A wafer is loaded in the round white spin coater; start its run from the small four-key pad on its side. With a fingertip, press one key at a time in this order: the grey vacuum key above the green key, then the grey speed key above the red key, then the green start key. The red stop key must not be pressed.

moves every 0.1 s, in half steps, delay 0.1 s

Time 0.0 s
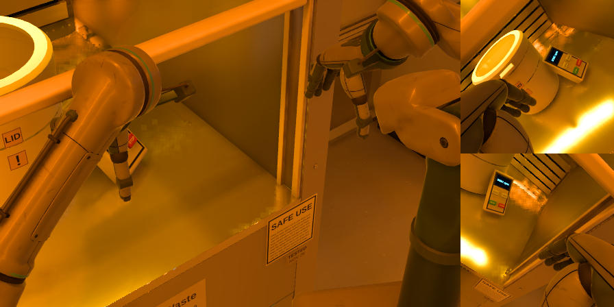C539 R540662477500600500446499584093t515490622i521603619m504605623r487605619l472601598e635643442 L460661444499600501555501417093t515510622i521397619m504395623r487394619l472398598e429672377

hold
Rt507504501i500503499m500501500
Rt534523501i501509496m500510498r500504498
Rt556553489i503523487m500522492r498514493l497504497
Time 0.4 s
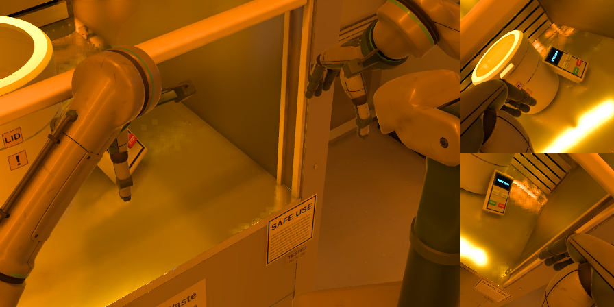C539 R540662478500600500446499584093t519492623i521605619m504606623r487605619l472601598e635643442 L460661444499600501555501417093t515510622i521397619m504395623r487394619l472398598e429672377

Rt552579469i505530479m500531485r497523486l494509493
Rt517588454i504527478m501530481r496529478l491515487
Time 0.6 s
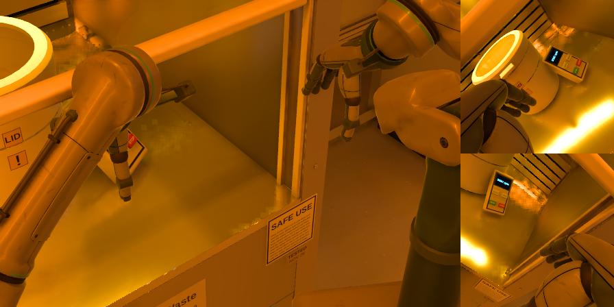C539 R540662477500600500446499584083t560522620i523619612m504620619r487614616l470604597e635643442 L460661444500600501555501417093t515510622i521397619m504395623r487394619l472398598e429672377

Rt487568459m501520485r497521483l491515485
Rt479537477i501503497m500511491l495506493
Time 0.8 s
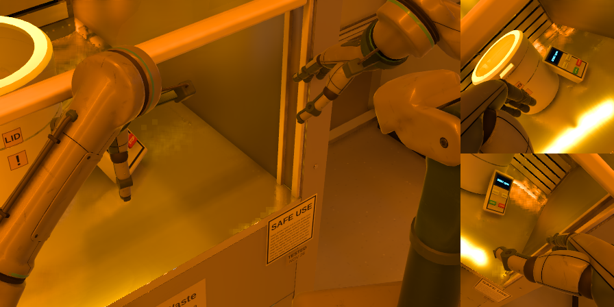C539 R540662477500600500446500584044t577579588i526636597m505639607r484632603l464613590e635643442 L460661444500600501555501417093t515510622i521397619m504395623r487394619l472398598e429672377

Rt486512494i501498503m499504497r499506494l498502498
Rt493498505i501490510m499480515r499498501l500498502
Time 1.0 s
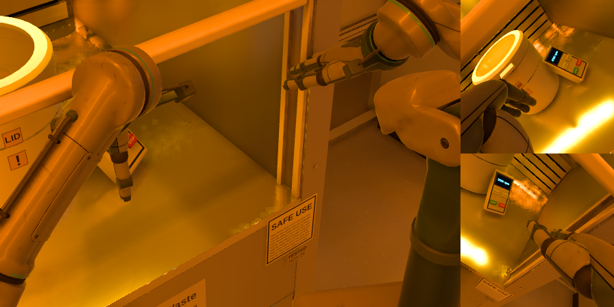C539 R540662477500600500446500584026t561601575i526638595m505646602r483634601l461618584e635643442 L460661444499600501555501417093t515510622i521397619m504395623r487394619l472398598e429672377

Rt492489513i503488511m500425520r502456518l502479515
Rt485482517i502479515m500392487r506409500l511438515
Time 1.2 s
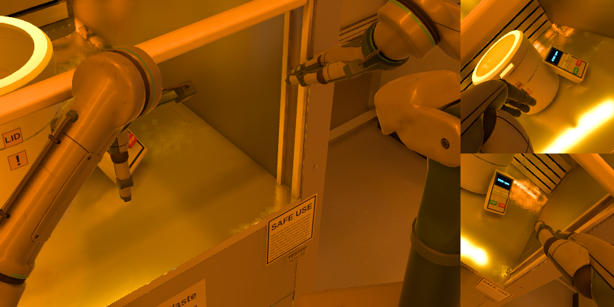C539 R540662477499600500446499584019t557600578i527633601m504635611r483632602l461617586e635643442 L460661444499600501555501417093t515510622i521397619m504395623r487394619l472398598e429672377

Rt479483513i502484511m501408458r508403471l517420490
Rt482489506m501453458r507435454l516433469
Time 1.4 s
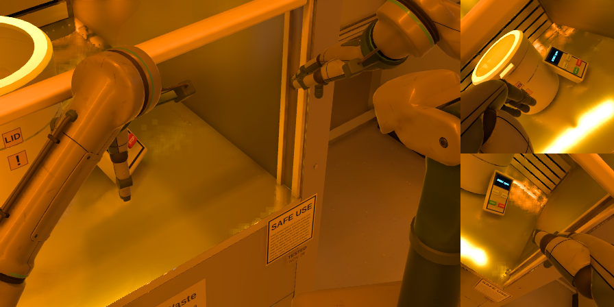C539 R539662478500600500446500584000t548589590i529621610m505555614r485569617l468579604e635643442 L460661444500600501555501417093t515510622i521397619m504395623r487394619l472398598e429672377

Rt490494502i500492504l512468468
Rt496497500m500497491l506492484
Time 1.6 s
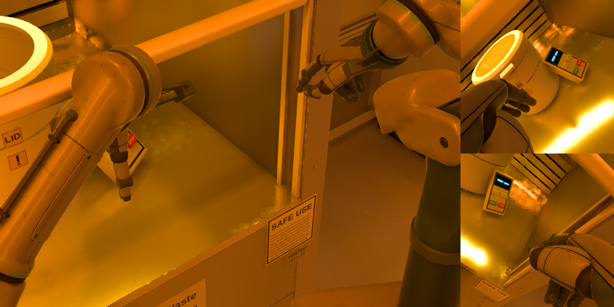C539 R540662477500600500446499584000t535582593i529615613m506531582r491529580l478533579e635643442 L460661444499600501555501417093t515510622i521397619m504395623r487394619l472398598e429672377

Rt499497501m500499493r500498492l502498494
R494516499503500502500t500497501m500499494r500499497
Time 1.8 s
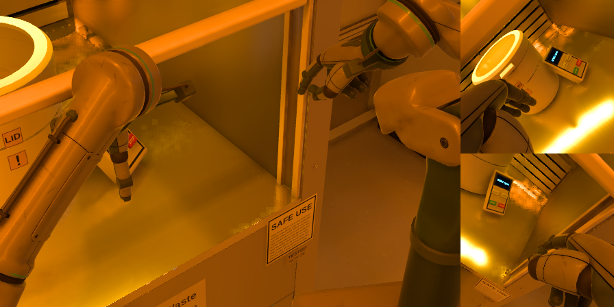C539 R540662477500600500446499584000t533580593i529611615m506529578r491527573l480529570e635643442 L460661444500600501555501417093t515510622i521397619m504395623r487394619l472398598e429672377

R482540496507500504500t500498501r500499497l502500497
R465562495510500506500r500500498l502500498
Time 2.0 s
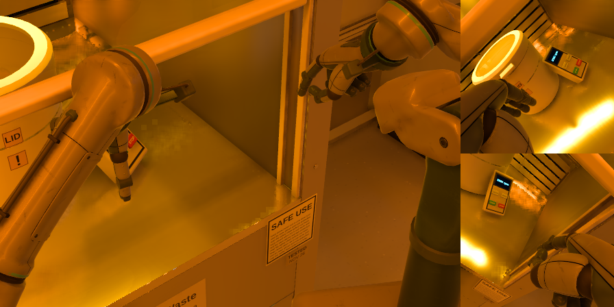C539 R538664477498600502446497584000t533579594i529610615m506529575r492526570l480528568e635644443 L460661444499600501555501417093t515510622i521397619m504395623r487394619l472398598e429672377

R447576498514498509500l502500498
R431576504516498512500l501500498
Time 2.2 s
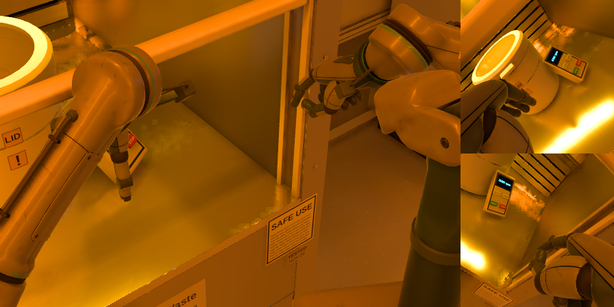C539 R534671477496600506446492584000t533578594i529610616m506529574r492526569l481528567e634646446 L460661444499600501555501417093t515510622i521397619m504395623r487394619l472398598e429672377

R420568511516500512500
R412552516516500512500
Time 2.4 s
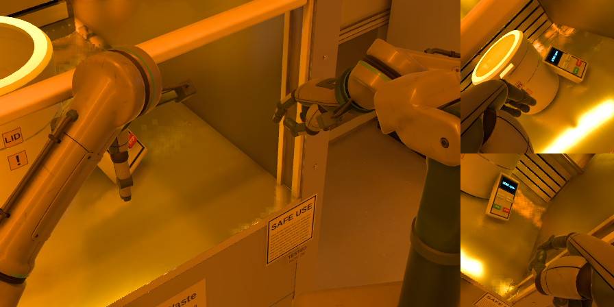C539 R526679478492599512446485583000t533578594i529610616m506529574r492526568l481528566e629648449 L460661444499600501555501417093t515510622i521397619m504395623r487394619l472398598e429672377

R408540523519498512500l501500498e429510534
R408528530519498512500e427512530
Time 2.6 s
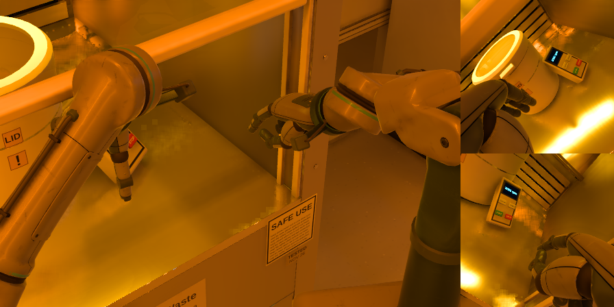C539 R516684480488598518446478581000t533578594i529610616m506529574r492526568l481528566e621648453 L460661444499600501555501417093t515510622i521397619m504395623r487394619l472398598e429672377

R406522533518500513500e423512525
R407516536518500513500
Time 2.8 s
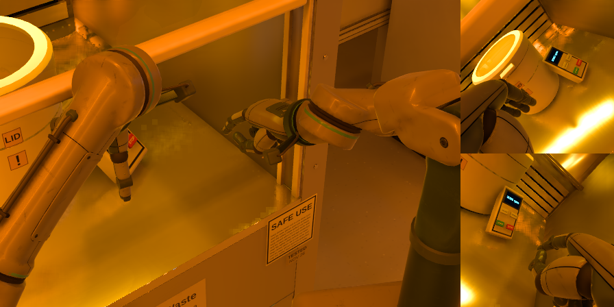C539 R506687484484596524447471579000t533578594i529610616m506529574r492526568l481528565e613649455 L460661444499600501555501417093t515510622i521397619m504395623r487394619l472398598e429672377

R406514540518500513500
R407510543515498510500
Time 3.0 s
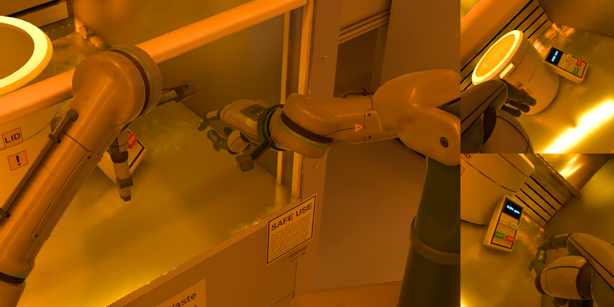C539 R495689488480593530448464577000t533578594i529610616m506529574r492526568l481528564e604651457 L460661444499600501555501417093t515510622i521397619m504395623r487394619l472398598e429672377

R410510542510500506500
R413512540506500506500
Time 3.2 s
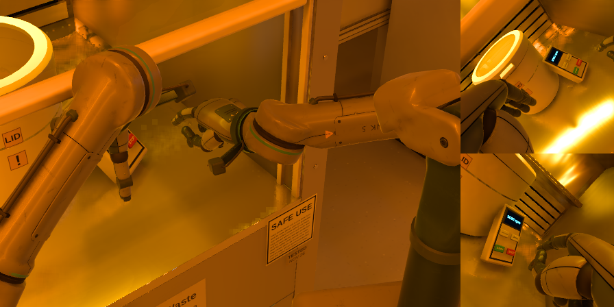C539 R485690492477591534448459575000t533578594i529610616m506529574r492526568l481528564e595653458 L460661444499600501555501417093t515510622i521397619m504395623r487394619l472398598e429672377

R420514542e423536502
R434516537503500502500
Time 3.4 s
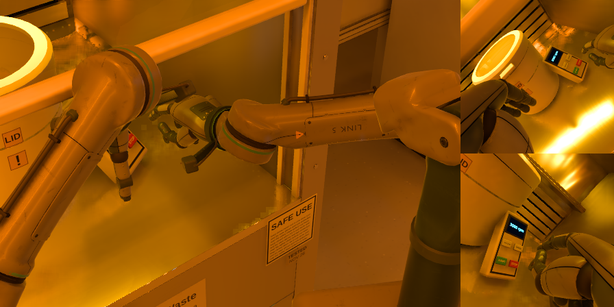C539 R476692497476590535449457575000t533578594i529610616m506529574r492526568l481528564e586657458 L460661444499600501555501417093t515510622i521397619m504395623r487394619l472398598e429672377

R452518527
R473512516
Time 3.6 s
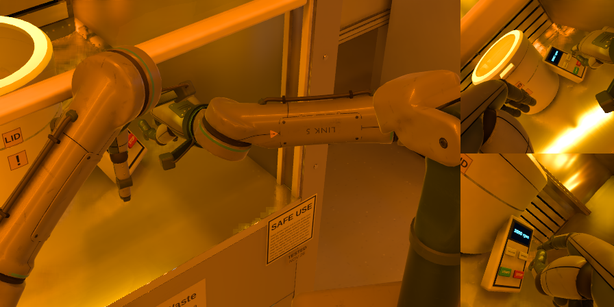C539 R469694500476590536449457574000t533578594i529610616m506529574r492526568l481528564e580659457 L460661444499600500555501417093t515510622i521397619m504395623r487394619l472398598e429672377

R490504508
hold
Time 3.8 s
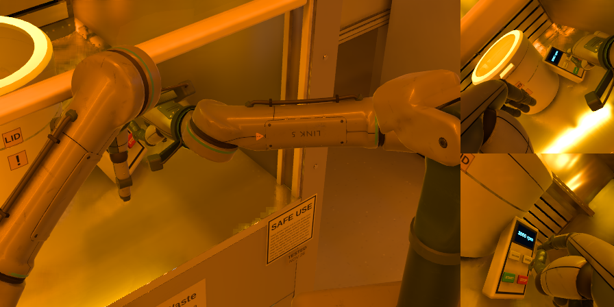C539 R467695501475590536449457574000t533578594i529610616m506529574r492526568l481528564e579660457 L460661444499600501555501417093t515510622i521397619m504395623r487394619l472398598e429672377

hold
hold
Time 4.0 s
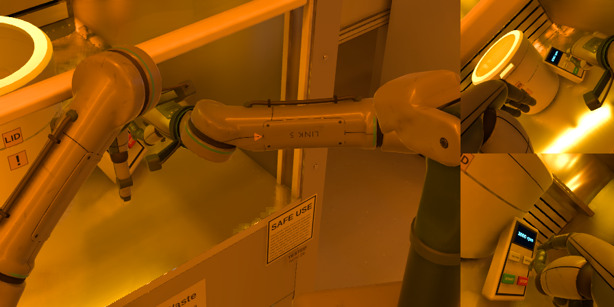C539 R467695502475590536449456574000t533578594i529610616m506529574r492526568l481528564e579660457 L460661444499600501555501417093t515510622i521397619m504395623r487394619l472398598e429672377

hold
R490524508
R480546516
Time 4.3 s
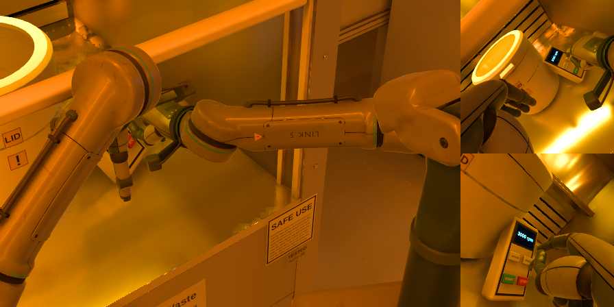C539 R467695502475590536449456574000t533578594i529610616m506529574r492526568l481528564e578661457 L460661444499600501555501417093t515510622i521397619m504395623r487394619l472398598e429672377

R473554516
R472548515
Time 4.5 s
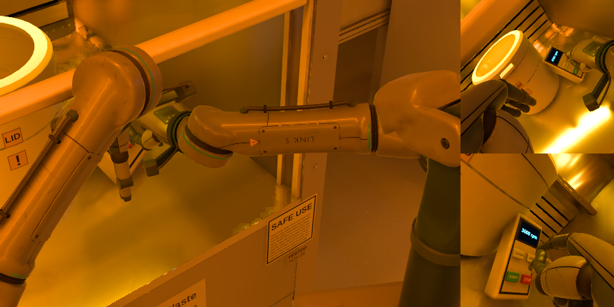C539 R464701504475590536449456574000t533578594i529610616m506529574r492526568l481528564e575665457 L460661444499600501555501417093t515510622i521397619m504395623r487394619l472398598e429672377

R474538512
R478526510
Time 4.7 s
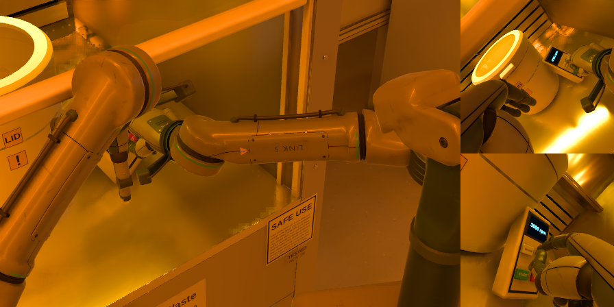C539 R461706505475590536449456574000t533578594i529610616m506529574r492526568l481528564e571668456 L460661444499600501555501417093t515510622i521397619m504395623r487394619l472398598e429672377

R484516507
R491510504
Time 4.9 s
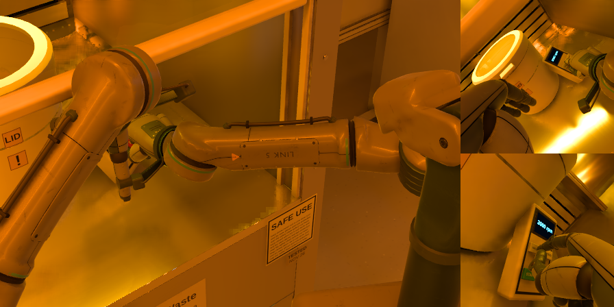C539 R459709506475590536449456574000t533578594i529610616m506529574r492526568l481528564e569669456 L460661444499600501555501417093t515510622i521397619m504395623r487394619l472398598e429672377

R504496498
R515486498
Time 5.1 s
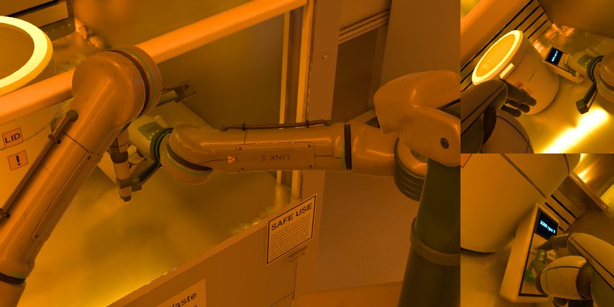C539 R458709506475590537450456574000t533578594i528610616m506529574r492526568l481528564e570669456 L460661444499600501555501417093t515510622i521397619m504395623r487394619l472398598e429672377

R526482511
R531484526e526500514
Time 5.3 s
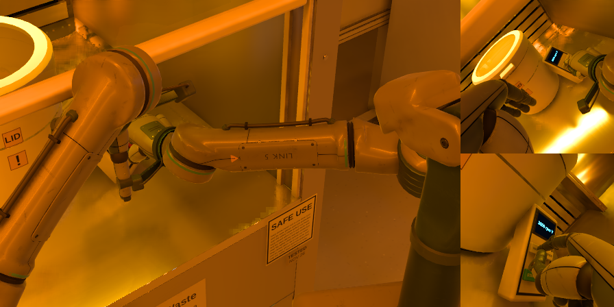C539 R460707507475590537449456574000t533578594i529610616m506529574r492526568l481528564e572668457 L460661444500600501555501417093t515510622i521397619m504395623r487394619l472398598e429672377

R523492535
R509504539
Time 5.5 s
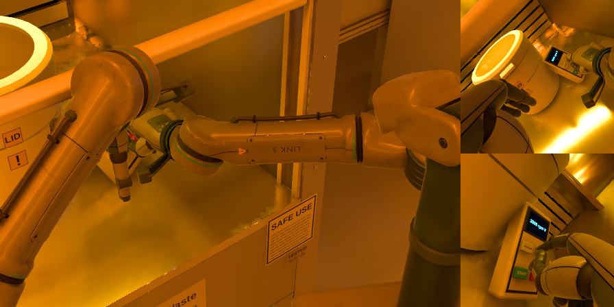C539 R464705510475590537449456574000t533578594i529610616m506529574r492526568l481528564e574669458 L460661444500600501555501417093t515510622i521397619m504395623r487394619l472398598e429672377

R493514531
R482520517
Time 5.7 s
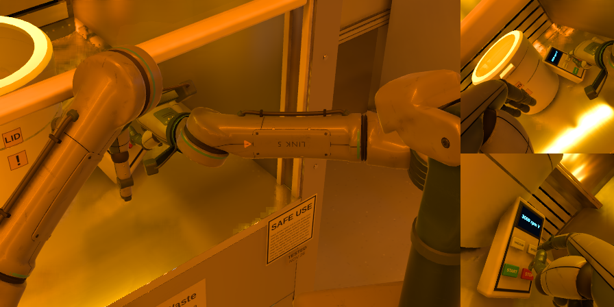C539 R464706514475590536449456574000t533578594i529610616m506529574r492526568l481528564e573670458 L460661444499600501555501417093t515510622i521397619m504395623r487394619l472398598e429672377

R484516507
R492508502
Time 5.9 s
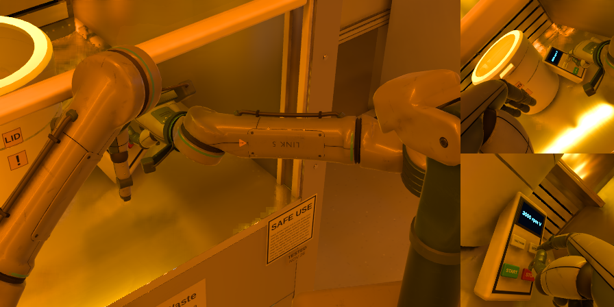C539 R462709515475590536449456574000t533578594i529610616m506529574r492526568l481528564e571672457 L460661444500600501555501417093t515510622i521397619m504395623r487394619l472398598e429672377

R504496498
R517488492
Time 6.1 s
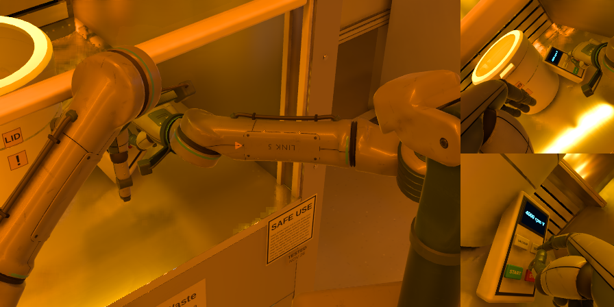C539 R462709515475590536449456574000t533578594i528610616m506529574r492526568l481528564e571672457 L460661444499600501555501417093t515510622i521397619m504395623r487394619l472398598e429672377

R527498472
R530512453
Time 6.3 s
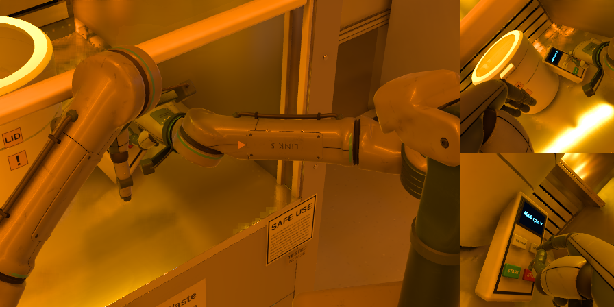C539 R464707514475590537450456574000t533578594i529610616m506529574r492526568l481528564e575669459 L460661444500600501555501417093t515510622i521397619m504395623r487394619l472398598e429672377

R521528447
R510538454
